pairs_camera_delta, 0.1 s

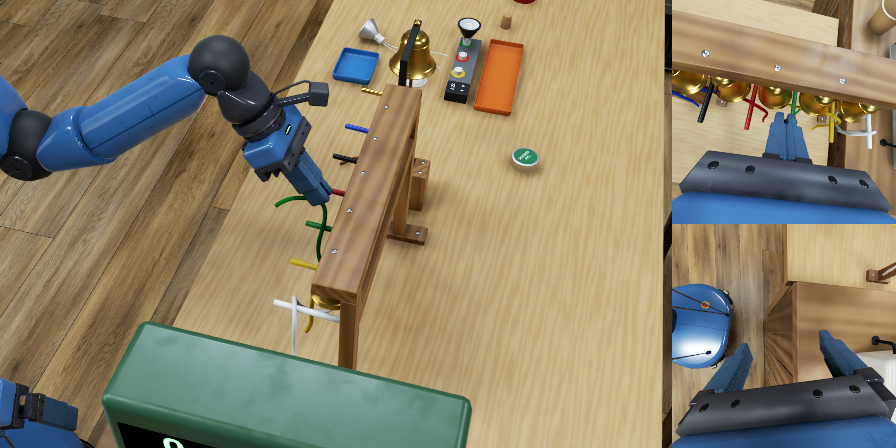R -376 244 1047, 32 37 87, 95 -14 -29, 94. L -24 -43 1151, 53 68 51, -26 70 -66, 4. Camera 1926, 2 -68 -73

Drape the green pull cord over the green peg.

R: position x=-1 y=-1 z=+0 | L: position x=+2 y=+4 z=+31 rotation rx=+0.2 ry=-1.0 rz=-1.8 grip=-4
